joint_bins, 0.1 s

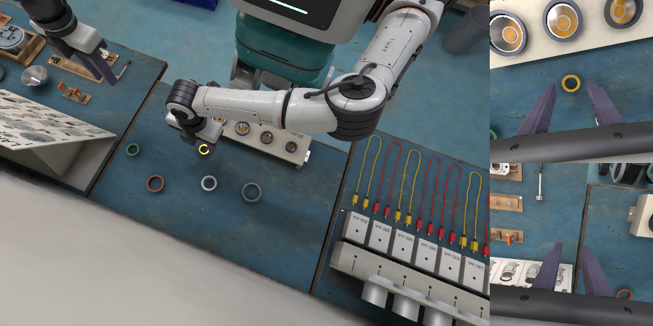R joints 113 79 -104 114 -82 96 -145, 380 -386 162, 0 0 -100, 0 100 0, 32. L joints 97 -7 -109 78 -79 73 -98, 413 -97 45, 0 0 -100, 1 100 0, 52. Torso joints 335. Base. Camera 600 97 720, -27 -8 -96, -41 91 4

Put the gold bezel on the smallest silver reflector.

128 128 128 128 128 128 128 63 126 127 127 127 127 127 128 104 128 128 128 128
